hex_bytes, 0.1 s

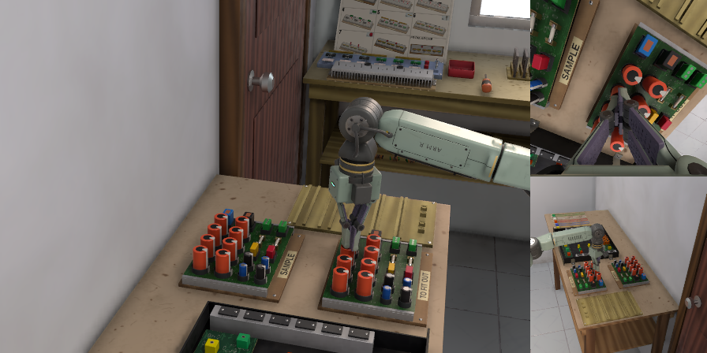R 180 731 1253, -2 100 0, 97 2 24, 0. Base. Camera 809, 1 43 90, 100 -3 0

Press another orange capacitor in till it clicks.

8067FF794800800800FFF800800800
